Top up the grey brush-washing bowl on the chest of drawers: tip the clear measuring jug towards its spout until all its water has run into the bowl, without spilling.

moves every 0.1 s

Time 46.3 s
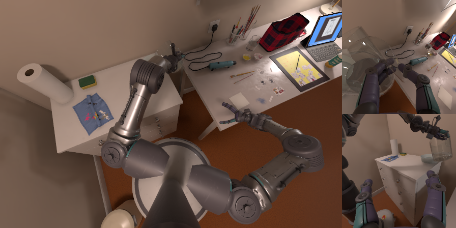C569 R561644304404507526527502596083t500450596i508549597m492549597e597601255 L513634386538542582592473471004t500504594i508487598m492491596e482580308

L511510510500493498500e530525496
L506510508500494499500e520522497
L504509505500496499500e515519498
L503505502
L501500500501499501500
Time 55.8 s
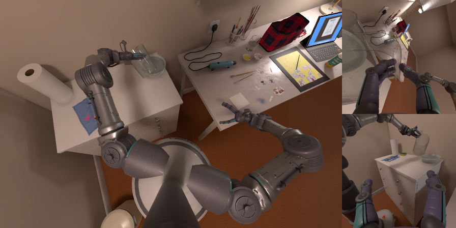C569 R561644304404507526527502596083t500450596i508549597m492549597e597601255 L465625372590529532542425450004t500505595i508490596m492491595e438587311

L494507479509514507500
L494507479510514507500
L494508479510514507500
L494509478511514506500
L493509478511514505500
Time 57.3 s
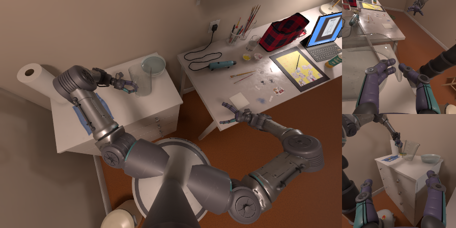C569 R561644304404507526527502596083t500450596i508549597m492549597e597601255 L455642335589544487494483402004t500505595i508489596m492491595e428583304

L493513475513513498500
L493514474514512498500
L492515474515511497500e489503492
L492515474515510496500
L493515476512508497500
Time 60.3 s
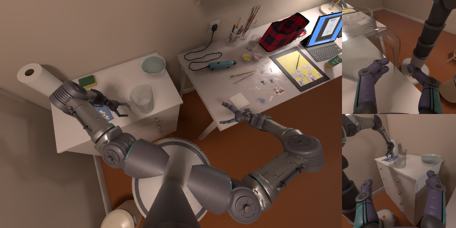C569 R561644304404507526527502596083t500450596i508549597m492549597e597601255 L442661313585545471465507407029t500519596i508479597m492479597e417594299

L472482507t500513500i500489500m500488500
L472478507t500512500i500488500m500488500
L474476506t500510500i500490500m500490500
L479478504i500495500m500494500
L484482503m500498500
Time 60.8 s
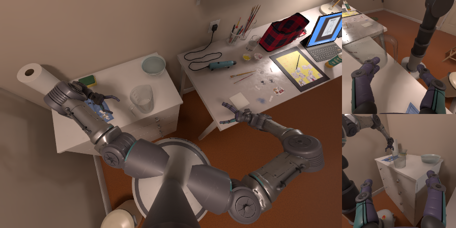C569 R561644304404507526527502596083t500450596i508549597m492549597e597601255 L427649316585545471465507407061t500536596i508464597m492463597e416592297

L489487502m500501500
L494492501t500501500
L498496500
hold
hold
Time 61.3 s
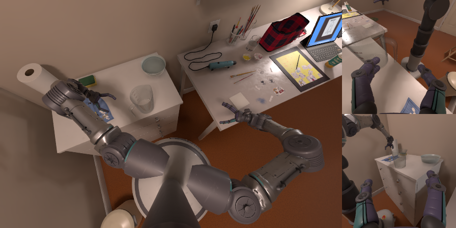C569 R561644304404507526527502596083t500450596i508549597m492549597e597601255 L425646317585545471465507407061t500537596i508464597m492464597e415591296

hold
hold
hold
hold
hold
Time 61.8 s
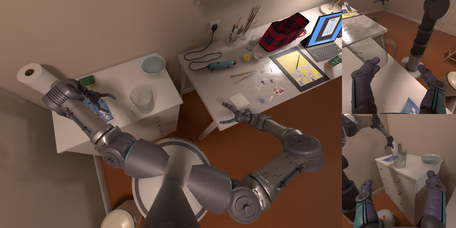C569 R561644304404507526527502596083t500450596i508549597m492549597e597601255 L425646317585545471465507407061t500537596i508464597m492464597e415591296

hold
hold
hold
hold
hold
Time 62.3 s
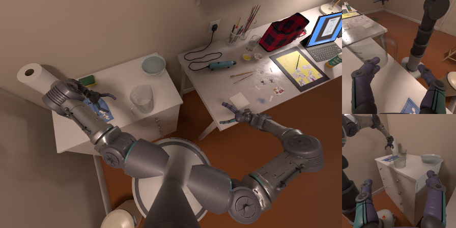C569 R561644304404507526527502596083t500450596i508549597m492549597e597601255 L425646317585545471465507407061t500537596i508464597m492464597e415591296

hold
hold
hold
hold
hold
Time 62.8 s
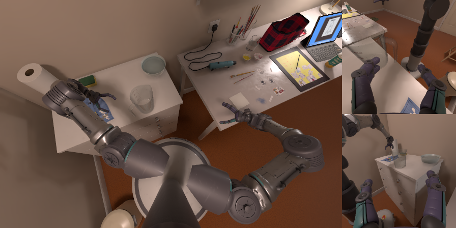C569 R561644304404507526527502596083t500450596i508549597m492549597e597601255 L425646317585545471465507407061t500537596i508464597m492464597e415591296

done
